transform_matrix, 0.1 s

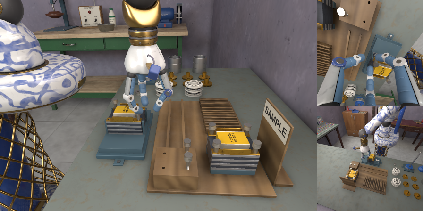R 468 -138 122, -2 2 -100, -98 18 2, 30, tips 0 -23 146, 20 12 146, -20 12 146. Base. Camera 541 -579 355, -9 88 -47, 100 8 -3
matrix: -0.181 -0.983 -0.015 0.468 -0.983 0.181 0.017 -0.138 -0.014 0.018 -1.000 0.122; gripper: 0.030; thumb: 0.000 -0.023 0.146; index: 0.020 0.012 0.146; middle: -0.020 0.012 0.146
base: 0.000 0.000 0.000

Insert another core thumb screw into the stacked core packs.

matrix: -0.206 -0.979 -0.002 0.509 -0.978 0.206 0.014 -0.171 -0.013 0.005 -1.000 0.122
